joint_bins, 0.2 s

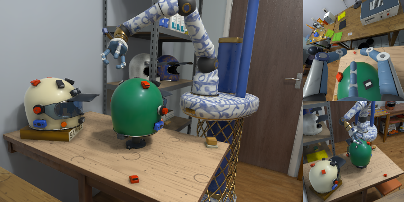R joints -5 35 -52 99 86 85 35, 596 -99 397, 57 60 -55, -5 -65 -76, 38, tips 0 -27 147, 24 14 147, -23 14 147. Torso joints 589. Base. Camera 1075 670 429, -66 -72 -21, -74 67 5

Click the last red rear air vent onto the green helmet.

124 142 137 113 131 125 96 69 128 128 128 128 128 128 128 128 128 127 128 128 128
